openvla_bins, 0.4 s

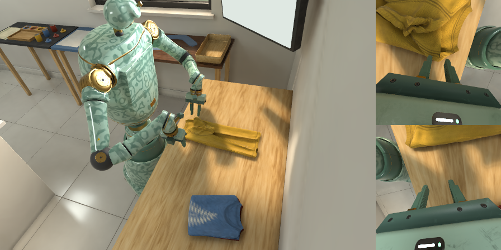R -45 91 1191, 23 52 82, 93 14 -35, 49. L 44 -69 1428, -2 88 48, -94 -19 30, 31. Base. Camera 1015, -9 -70 -71

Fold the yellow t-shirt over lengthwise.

128 128 128 128 128 128 115 116 112 114 127 128 128 89 128 128 128
